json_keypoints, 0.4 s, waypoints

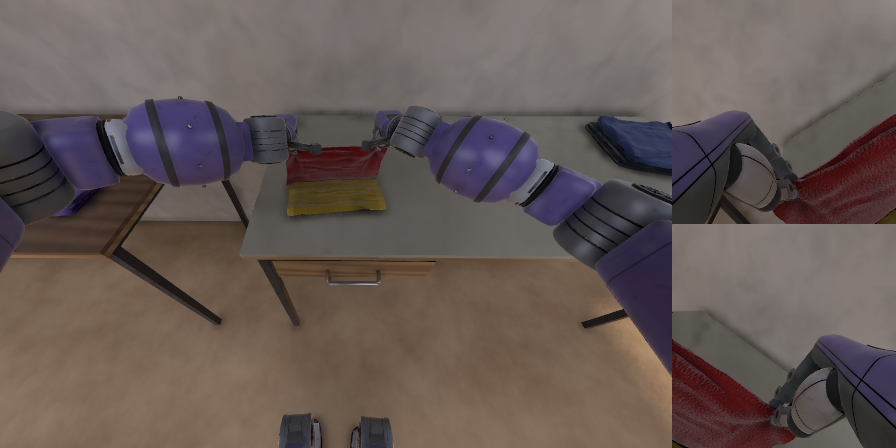R 718 -112 924, 42 3 -91, 90 6 42, 0, tips 15 39 124, 22 51 126, 3 49 125, -12 47 122. L 699 114 924, 43 3 -90, -90 -6 -43, 0, tips 16 -40 124, 21 -54 127, 5 -49 125, -13 -47 121. Base. Head 0 52. Camera 174 0 1265, 62 0 -78, 0 -100 0
{"right": {"points": [667.2, -115.4, 1032.6, 708.8, -112.9, 919.6, 726.8, -111.7, 928.1], "thumb": [15.2, 39.1, 124.5], "index": [22.1, 50.9, 125.9], "middle": [3.2, 49.2, 124.8], "ring": [-12.4, 46.9, 121.6]}, "left": {"points": [647.5, 110.5, 1032.9, 689.5, 113.0, 920.1, 707.6, 114.2, 928.7], "thumb": [16.4, -40.5, 124.4], "index": [21.3, -53.7, 126.6], "middle": [5.0, -48.9, 125.2], "ring": [-12.9, -47.3, 121.4]}, "base": [0.0, 0.0, 0.000], "head": [0.001, 0.901]}

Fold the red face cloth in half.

{"right": {"points": [652.4, -116.0, 1016.9, 693.1, -113.4, 903.6, 711.2, -112.2, 911.9], "thumb": [21.2, 80.2, 100.5], "index": [17.4, 23.8, 110.8], "middle": [5.2, 37.6, 117.9], "ring": [-12.4, 46.5, 121.9]}, "left": {"points": [633.1, 111.0, 1016.8, 674.0, 113.5, 903.5, 692.1, 114.7, 911.9], "thumb": [21.1, -80.6, 100.2], "index": [18.7, -25.7, 112.5], "middle": [5.0, -36.5, 118.0], "ring": [-12.9, -47.2, 121.4]}}
